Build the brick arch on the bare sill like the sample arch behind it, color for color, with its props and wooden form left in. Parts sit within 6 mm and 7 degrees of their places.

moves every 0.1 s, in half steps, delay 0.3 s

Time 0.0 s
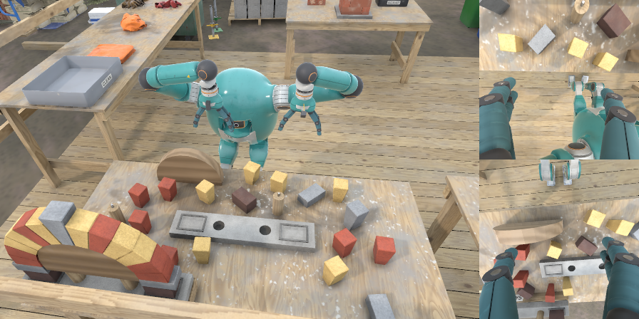C543 R466686496500600500599500483126t500425646i512574647m488574647e405652529 L550690489500600500402500518126t500575645i512426647m488426647e605666527

hold
R500496500e501506491 L500496500
R501484502e502514480 L501484502e500488500
R501470502e505510474 L501468502e498474501
R501458502e510500477 L501456502498500501500e497462503
R501446502e514490481 L500446500e495454504
R501448502498500501500e512476493 L500450500e495452504
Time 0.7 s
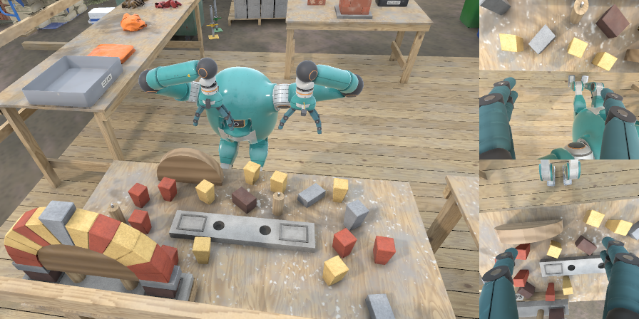C543 R466683496500600500599500483126t500425646i512574647m488574647e405653527 L550687490500600500402500518126t500575645i512426647m488426647e605665527

R500456500e505464502 L500456500e498454505
R501458502e505458507 L501456502e498454505
R501460502e503458507 L499458503e499458503
R500458500e503458507 L499458503e499458503
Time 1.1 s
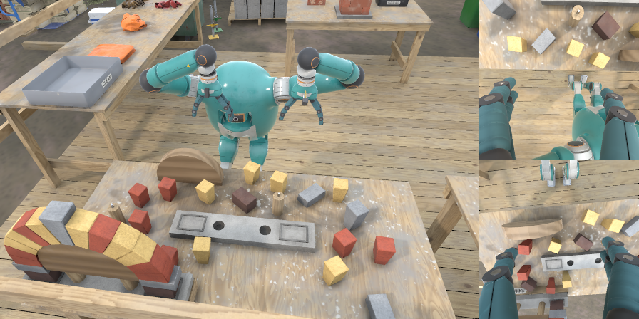C543 R466672496500600499599500483126t500425646i512574647m488574647e407651524 L550676490500600500402500518126t500575645i512426647m488426647e604656528

R500456500e504456509 L500458500e500456504
R500456500e504456509 L500456500e498456505
R500460500e504460509 L500460500e499458503
R499464498e501462508 L499464498e498462501
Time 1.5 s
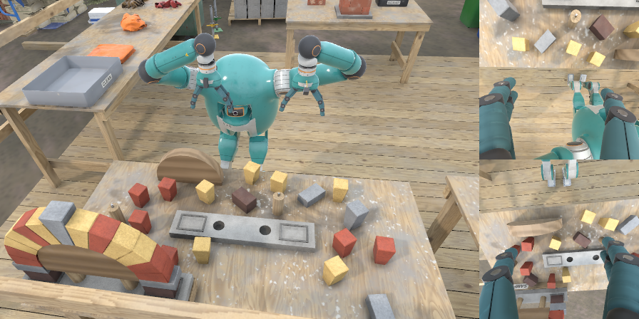C543 R467662497500600499599500483126t500425646i512574647m488574647e408641525 L550666490500600499402500518126t500575645i512426647m488426647e604646528

R498476496e499466509 L500474496e501466502
R500494494502500499500e498480505 L500490496502500499500e500478500
R500504496e499498498 L500502496
Re501502497
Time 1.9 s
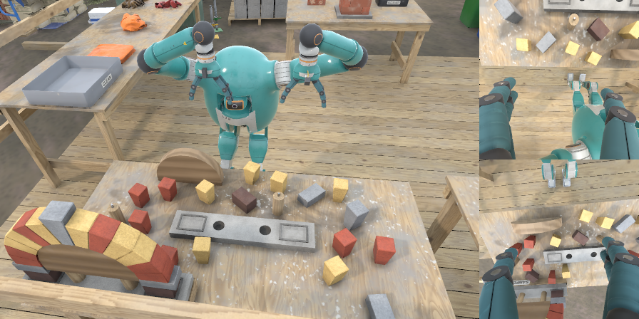C543 R466654496500600499599500483126t500425646i512574647m488574647e409632527 L550658490500600500402500519126t500575645i512426647m488426647e604637529

R500498500500500500500 L500498500
R499496503
hold
B502501500
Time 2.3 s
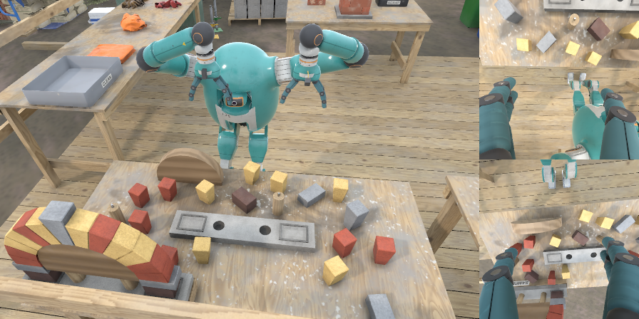C543 R466654496500600500599500483126t500425646i512574647m488574647e409630527 L550658489500600501402500519126t500575645i512426647m488426647e604634529

B507506501
B514513501
B522519502
B529525502
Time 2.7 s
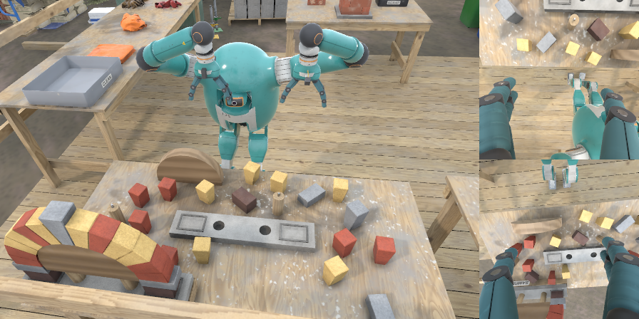C543 R466654496500600500599500483126t500425646i512574647m488574647e409630527 L550658489500600500402500519126t500575645i512426647m488426647e604634529

B534529503
B538532503
B540534504
B541535504
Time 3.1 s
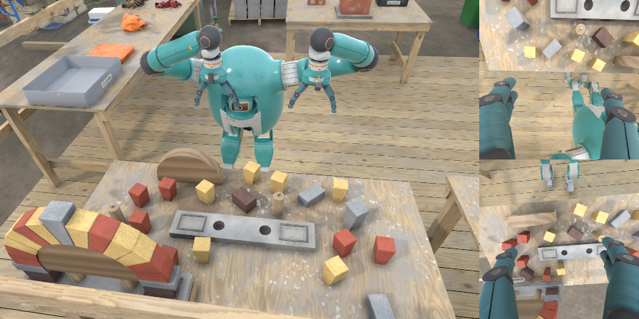C543 R474654484500600500599500483126t500425646i512574647m488574647e415630517 L558658477500600500402500518126t500575645i512426647m488426647e610634520

B540534503
B537532503
B534529503
B529525503
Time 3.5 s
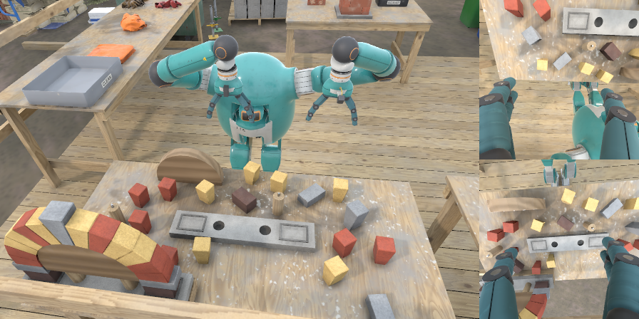C543 R487654463500600500599500484126t500425646i512574647m488574647e427630497 L571658458500600500401500517126t500575645i512426647m488426647e622634502

R499498503 B522519502
B515513501
B508506500
hold
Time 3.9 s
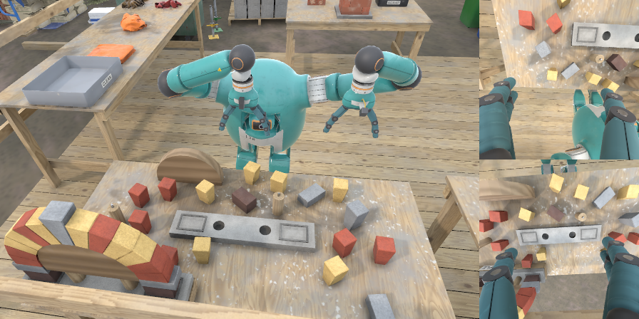C543 R498654447500600500599500485126t500425646i512574647m488574647e438630479 L582658442500600501401500516126t500575645i512426647m488426647e633634486

hold
hold
hold
hold
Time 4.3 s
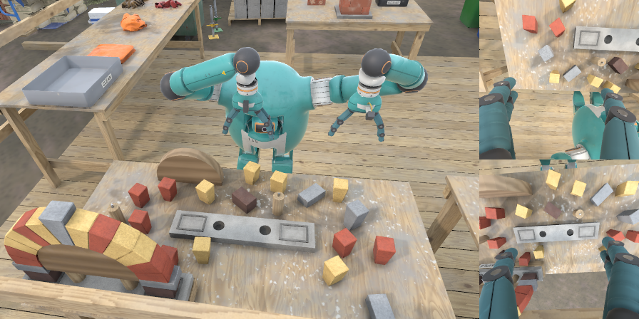C543 R500654444500600500599500485126t500425646i512574647m488574647e441630474 L584658440500600501401500516126t500575645i512426647m488426647e636634481

hold
hold
hold
hold
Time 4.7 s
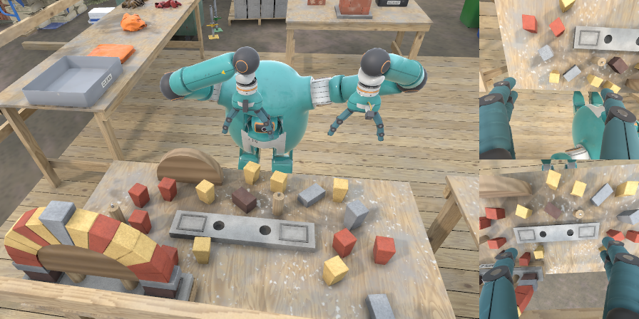C543 R500654444500600500599500485126t500425646i512574647m488574647e441630474 L584658440500600500401500516126t500575645i512426647m488426647e636634481

R493488499499500498500t500505500i500495500m500495500e493488509 L496494500499500503500t500495500i500505500m500505500
R480478498496502495500t500512500i500488500m500488500e480486515 L490488502500498504500t500488500i500512500m500512500
R447486492488508486500e434504523 L476480505497496510500t500488500i500512500m500512500
R415506483484516476500t500510499i500490499m500490499e391526534 L464480506497492514500t500490500i500511500m500511500
R398524477482528471500t500507500i500489500m500489500 L447486507497482519500t500493500i500511500m500511500
R401536476483540468500t500506500i500489500m500489500 L437498509498474522500t500494500i500511500m500511500
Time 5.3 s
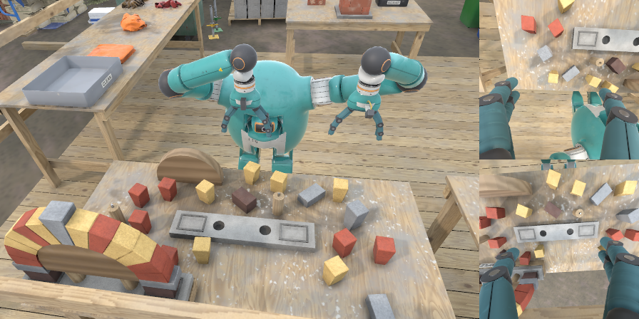C543 R498652444502600499599498485121t500430646i512568647m488568647e439628476 L583657440498600500401498515121t500570646i512431647m488431647e636634481

R405544474489546468500t500505500i500495500m500495500 L437516509500466522500t500495500i500511500m500511500
R408546471493550468500t500506500i500496500m500496500 L438532508501462519500t500494500i500511500m500511500
R407552469495552467500t500507500i500497500m500497500 L440544507505462513500t500493500i500504500m500504500
R407556469500552468500t500503501i500493500m500493500e428540577 L442550507508462510500t500492500i500504500m500504500
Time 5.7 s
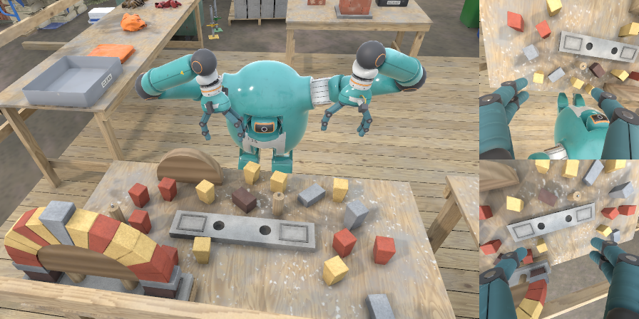C543 R479656439520597483591476467096t500441646i512554647m488554647e414636486 L572654442485599497401486503096t500559646i512446647m488446647e635633481

R406558465504552468500t500499500i500498500m500498500e442530576 L446556505509460505500t500491500i500503500m500503500
R408560465506554467500t500501500e453532569 L450560505508460503500t500501500
R409564464509554468500t500512499i500491500m500491500e463532558 L456566503509460501500t500490499i500511499m500511499
R409564462510552468500t500503500i500501500m500501500e474524547 L458564502511462500500t500498500i500501500m500501500e478496479
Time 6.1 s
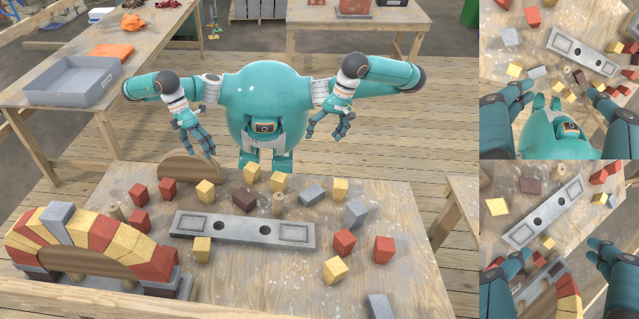C543 R459667433533589470564455438084t500448646i512550647m488550647e396647501 L558663443477597495406476475080t500551646i512454647m488454647e634634479

R408564460511554469500 L460566502510462498500t500497500
R410566461514554471500t500496500 L462566503509460496500t500500499
R412572460516554470500 L464570502510460494500t500499500i500498500m500498500
R413572458516554470500 L466568501508462494500
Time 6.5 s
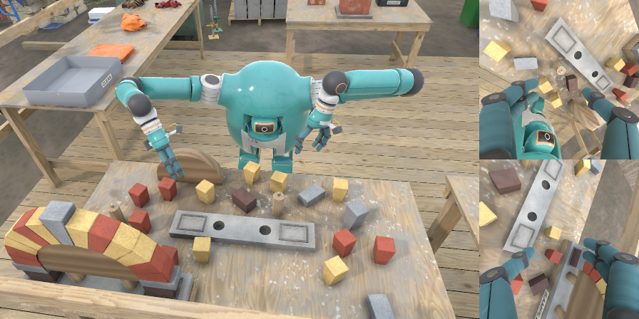C543 R440680425541582460522449417073t500454646i512544647m488544647e388653514 L548677445478597495418479447065t500544646i512461646m488461646e630634475

R415572457518554471500 L466570501508462494500
R418572458518552471500 L468570502508460492500
R420576459516552472500 L470572501507460491500e451500466
R422580458516552472500 L470574500507460491500
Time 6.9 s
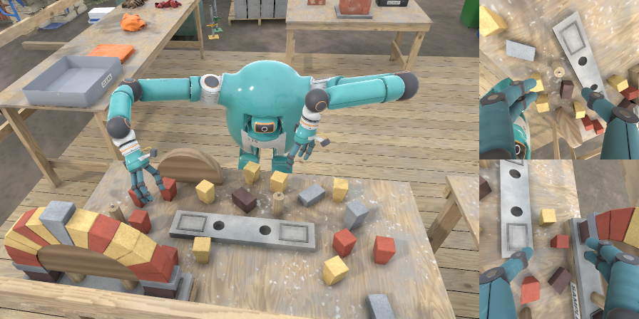C543 R420695416541578452475459412081t500450646i512549647m488549647e386658517 L541692445484599496436486424069t500543646i512457647m488457647e623634468

R425582460516552472500e511534463 L471574499505460491500
R428588461515550474500 L474576500505462491500
R435592462514540481500 L477570501503470492500
R444596469511530489500 L480562499503480492500
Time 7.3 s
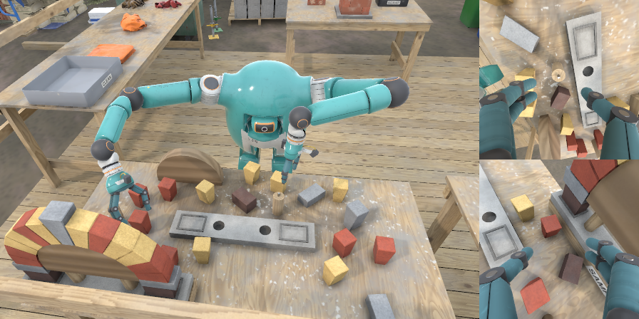C543 R403711407539575447436480426082t500450646i512549647m488549647e386665512 L534707446491600498461495408069t500543646i512457647m488457647e612635460

R463580478505516496500 L485546500502488495500
R480560489503506501500 L491532499
R493534494 L496516502
R497512499
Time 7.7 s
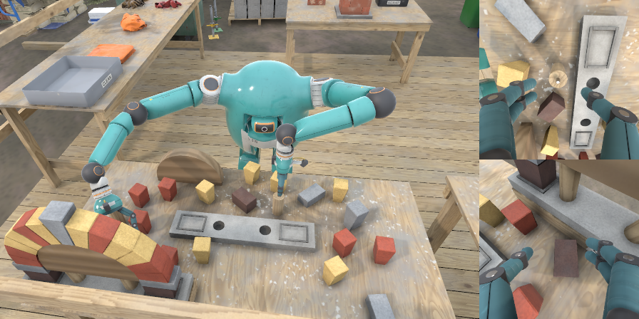C543 R388731398534575444415499447082t500450646i512549647m488549647e391676502 L529723446499600500482499402069t500543646i512457647m488457647e601640453

hold
L500500500
R500500500
hold
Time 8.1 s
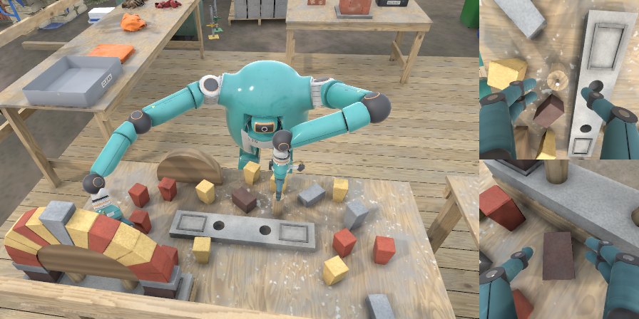C543 R386739397533576444414500450082t500450646i512549647m488549647e394681498 L528727446499600500484500401069t500543646i512457647m488457647e599642451

hold
R506502498499502498500t500510500i500492500m500492500 L501502502501500497500t500492500i500508500m500508500
R510508498t500513500i500488500m500488500 L502510504500500496500t500488500i500512500m500512500
R506524500 L502528504t500488500i500512500m500512500
R503538501t500508500i500488500m500488500 L501548502t500488500i500512500m500512500e487516488
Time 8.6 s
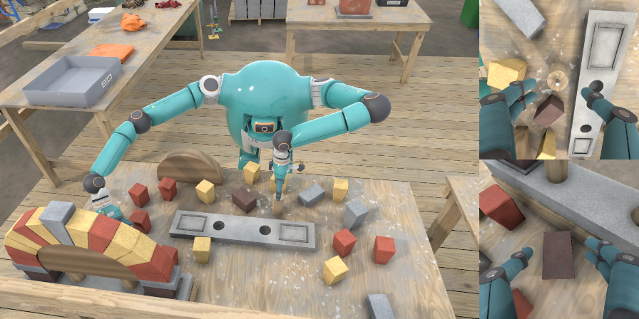C543 R386739397532576444413500450081t500450646i512549647m488549647e393681498 L528727446499600500484500401069t500543646i512457647m488457647e599642451

R502548499t500502500i500498500m500498500 L500560500t500496499i500503499m500503499
R500550500t500513497i500490498m500490498 L499562498t500486496i500510497m500510497
R502536499t500523493i500483496m500482496 L500546500t500499500i500502500m500502500
R503522501t500531489i500475494m500475494 L500526500t500488497i500509498m500509498
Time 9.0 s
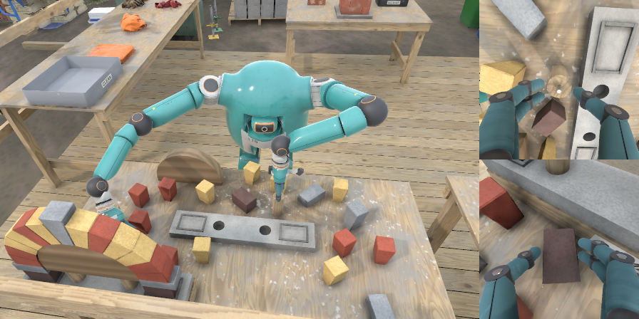C543 R387745397532576443413500451055t500463646i512536647m488536647e394684498 L528735447502600500484500401041t500529646i512471647m488471647e596644450

R501518502 L500514500t500477492i500517496m500517496
Rt500531490i500474494m500474494 L499508498t500468486i500524492m500523492
Rt500530490 Lm500522493
R501514502 L500502500t500470487m500522493
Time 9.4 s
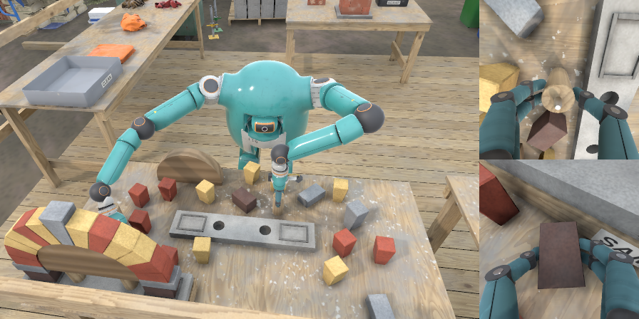C543 R387750396532575442413500451051t500467645i512535646m488535646e395688497 L528743447501600500484500401037t500527645i512473646m488474646e594649447

R501504502 L500492500
R500490500e497484499 L500478500
R500460500e493468503 L500450500
R500432500e487458512 L500432500
R500438500e490468508 L501448502
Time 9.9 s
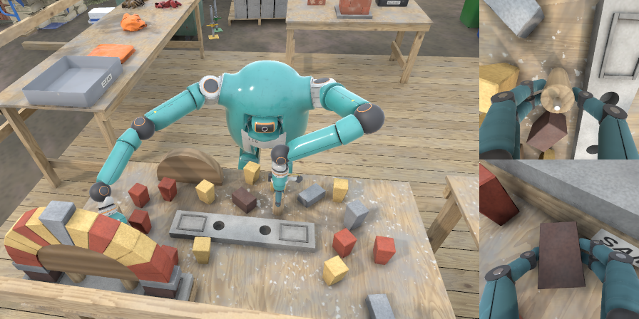C543 R387750396532575442413500451050t500467645i512535646m488535646e395688497 L529743447501600500484500401035t500525645i512473646m488474646e594649447

R499472503e495486504 L501478502
Re498496501
R500494500499500498500
hold
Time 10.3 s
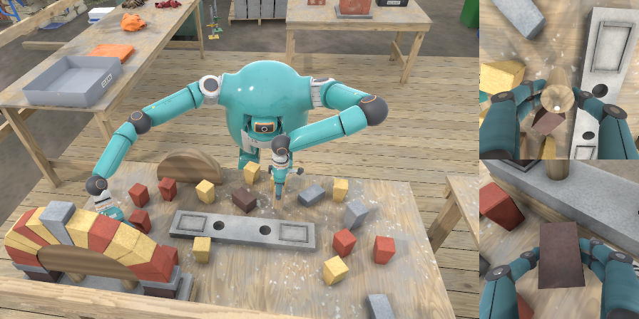C543 R387741397532576443413500451050t500467645i512534646m488534646e393682498 L528732447501600500484500401035t500525645i512473646m488474646e597643450

hold
R498498501 L501500502
hold
hold
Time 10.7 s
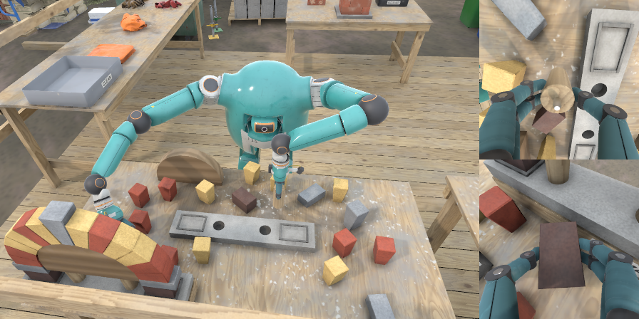C543 R387740397533575443413501450050t500467645i512534646m488534646e393681498 L528731446501600500484500401035t500525645i512473646m488474646e597643450

R505484502 L500494500
R511468506501496502500 L499488498
R529448514502486506500 L497480493503502501500
R551440524505474507500 L492476486503504503500
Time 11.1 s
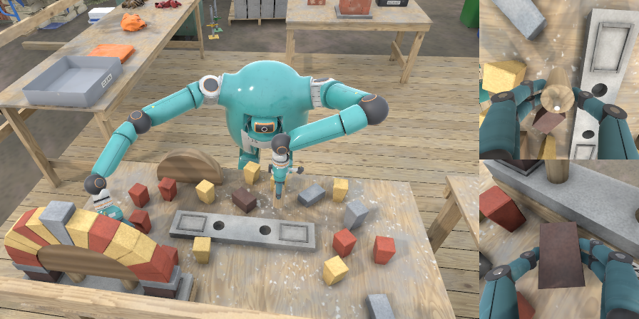C543 R387740396533575443413501450050t500467645i512534646m488534646e393682498 L528731447501600500484500401035t500525645i512473646m488474646e597643450

R573438535505464507500 L484472472504508505500
R584448546504458505500e488462518 L479472459506508504500
R590460551503456503500e490468517 L474478448506508504500
R594472554504454500500e493480516 L469486441
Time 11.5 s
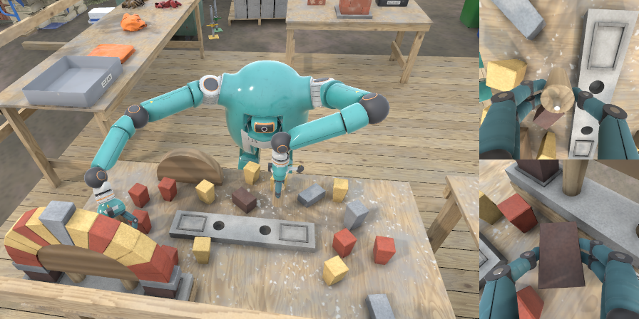C543 R393731399536577448419499442050t500467645i512534646m488534646e391675501 L527727445500600501483501402035t500525645i512473646m488474646e597642451

R595484556502454499500e494490511 L468494438
R595496558500454496500e495498513 L468504438497496499500
R594510561500456494500e496506506 L470514443497492497500
R589522559499458492500e498516501 L473522450494492496500
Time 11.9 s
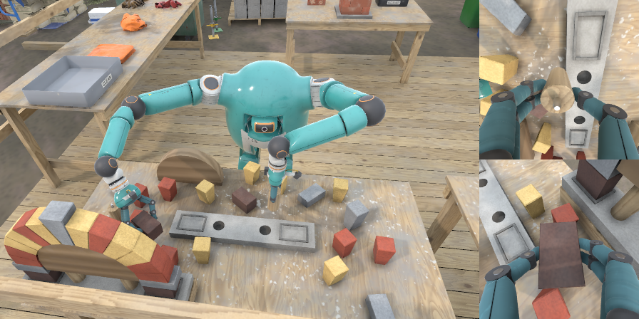C543 R413723410548580464441499419050t500467645i512534646m488534646e389669505 L521723434498600505477504403035t500525645i512473646m488474646e593644449

R579544554499464492500e499524498 L481532465494494496500
R567556546499470492500e501528497 L489534479495496498500
R540558529500482494500e502528495 L497530493
R516548513e502522495 L499520498500498500500
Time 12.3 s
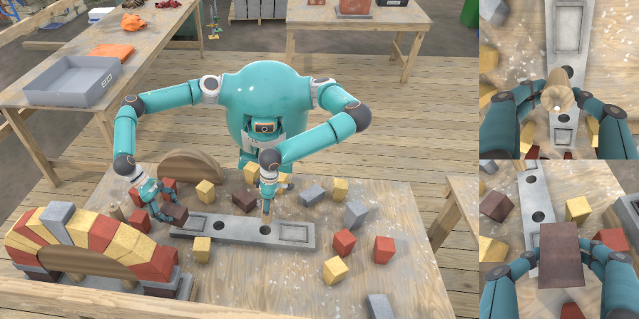C543 R433725423559578481471499404050t500467645i512534646m488534646e388670507 L515725422500600503482503402035t500525645i512473646m488474646e583648446

R502528504 L500510500
R500508500 L500502500
hold
hold
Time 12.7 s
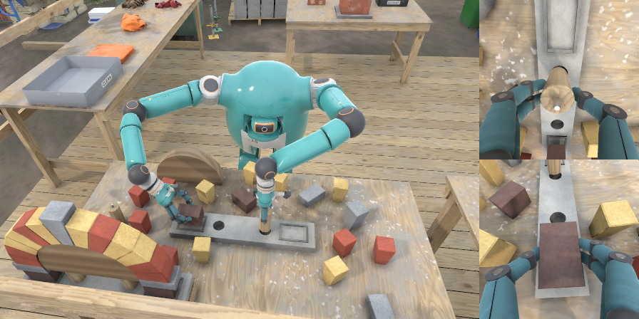C543 R443737430565575490485500401050t500467645i512534646m488534646e388676506 L513732419501600502484502401035t500525645i512473646m488474646e580651445

hold
R498502501 L500506500
R498506501 L502512499499500503500
R498510501498500501500 L502516499
R500508500 L502520499
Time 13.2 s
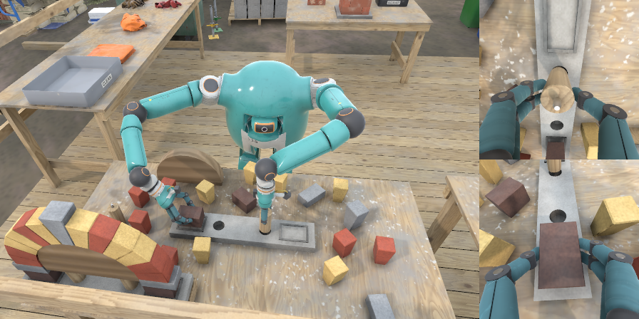C543 R443739430565575490485500401050t500467645i512534646m488534646e388676506 L513732419501600502484502401035t500525645i512473646m488474646e580651445

R500508500 L501526502
R500506500 L500528500t500471488m500523492
R498502501 L500524500
L500516500
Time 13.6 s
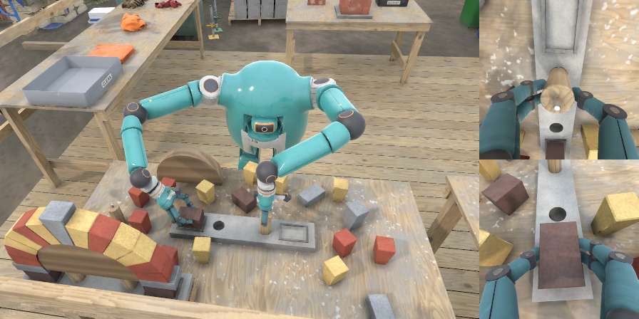C543 R443741430565575489485499401050t500467645i512534646m488534646e388677506 L513736419500600501484501401035t500525645i512473646m488474646e580653445

hold
L500502500
hold
Ri500474493m500474493
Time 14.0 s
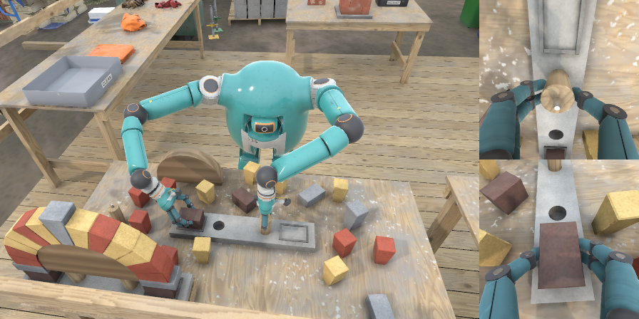C543 R443742430565575489485499401050t500467645i512534646m488534646e388678506 L513741419500600501484501401035t500525645i512473646m488474646e579656444

R500500500t500523494i500480495m500480495 Lt500478492i500518495m500518495
Rt500508499i500493499m500493499 L501500502t500492498i500506499m500506499
R500496500t500499500i500501500m500501500 L501498502t500501500i500499500m500499500
R498494501t500498500i500502500m500502500 L500494500t500502500i500498500m500498500
R496490502t500497500i500503500m500503500 L500490500t500503500i500497500m500497500
R488474503t500497500i500504500m500504500 L500480500t500503500i500496500m500496500
R476458504503502501500t500497500 L500470500t500514500i500488500m500488500
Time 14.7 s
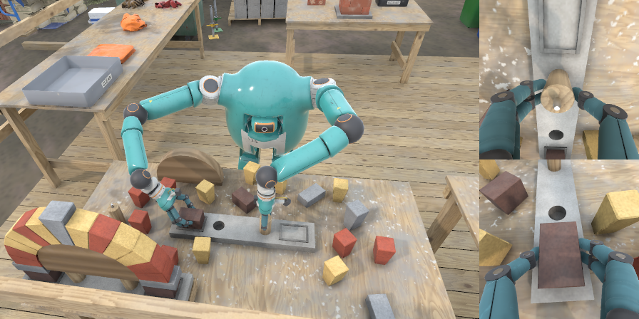C543 R443742430565575489484499401053t500465645i512535647m488535647e388678506 L513741419500600501484501401037t500527645i512472646m488473646e579656444

R450444505506504504500t500497500i500502500m500502500 L498452505500502500500t500518500i500484500m500484500
R423438508512510508500 L493442516499506498500m500486500
R404444509521518515500t500498500 L482450540498518496500t500508500e487460510
R396454510527526524500 L473472565500528494500i500497500m500496500
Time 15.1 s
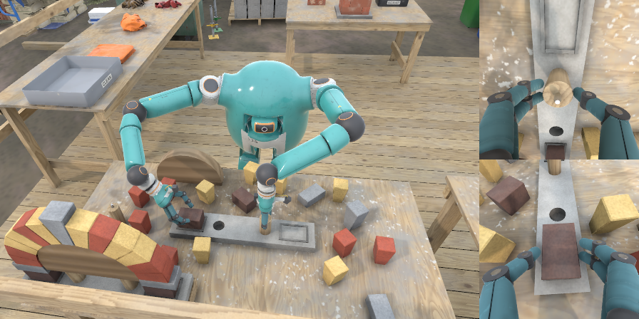C543 R440736430564576489484499401060t500462645i512539647m488539647e388675508 L513737419500600501484501401047t500532645i512467646m488468646e580654444

R392462510528530527500 L465492577500534494500
R389470509527530528500 L462506581500538496500
R387476510523532529500e505474491 L461516579501538497500
R387482510522532532500e508478492 L460524575500538500500
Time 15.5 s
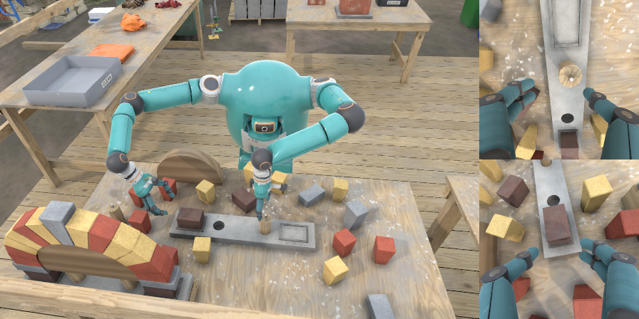C543 R421725433554584493471510405063t500460645i512540647m488540647e387668511 L510727427502600500472501404075t500547645i512454646m488455646e578646446

R389488509518532534500e508482488 L461532572501538502500
R392496510514534533500 L463540567502536504500
R397508508508534536500 L468544554502532504500
R408524508506532534500 L474546541502526504500
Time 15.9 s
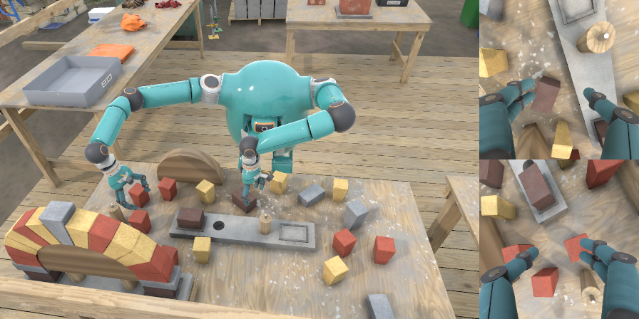C543 R396719435534594498446518418063t500459645i512540647m488540647e388662510 L502730444504600499446501416076t500547645i512454646m488454646e571646447

R435536505501522528500 L485542526502516504500
R462540503497512519500 L494532511501506502500
R483528501497506510500 L499518503
hold
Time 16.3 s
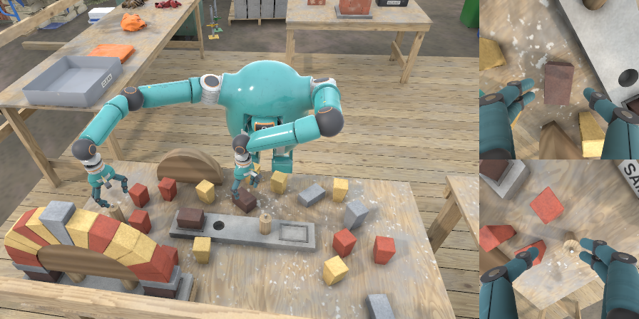C543 R373721437510599500424508435063t500459645i512540647m488540647e388661508 L495739457502600499427501431076t500547645i512454646m488454646e563651446

hold
R502500499 L500500500
hold
hold
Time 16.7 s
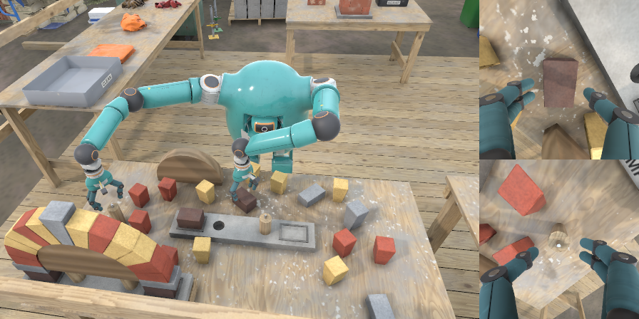C543 R368727438502600499420501440063t500459645i512540647m488540647e388663509 L494744458501600499426500433076t500547645i512454646m488454646e561654446

R502524499501498502500t500508500i500492500m500492500 L500518500t500491500i500509500m500509500
R504548498t500512500i500488500m500488500 L499534498t500487500i500512500m500512500
R502562499t500512500i500488500m500488500 L499542498t500488500i500512500m500512500
R500556500t500511500i500488500m500488500 L499540498t500497500i500502500m500502500
R503540501t500507499i500494499m500494499 L500530500t500493499i500506499m500506499
